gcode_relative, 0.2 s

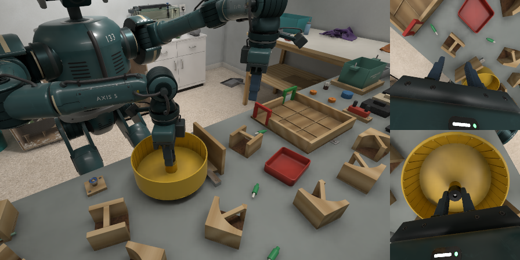R 510 -2 76, 1 -1 -100, -73 68 -1, 28. L 579 245 210, 0 0 -100, 48 -88 0, 48. Base. Camera 880 -225 477, -61 52 -59, 66 75 -2

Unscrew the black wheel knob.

T1 G91 G1 X0.1 Y-0.4 Z0.1 A0.2 B-0.1 C-23.4 S42.7
